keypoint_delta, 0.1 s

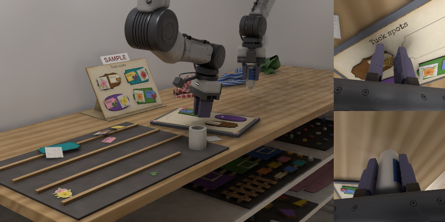R 293 331 1686, 0 100 0, 98 0 -22, 31. L 105 390 1422, -11 99 -1, -38 -3 92, 19. Base. Camera 441, 0 26 97, 100 0 0

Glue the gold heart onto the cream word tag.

R500500500504499499495499501 L513513511502500492503499502 B500500500
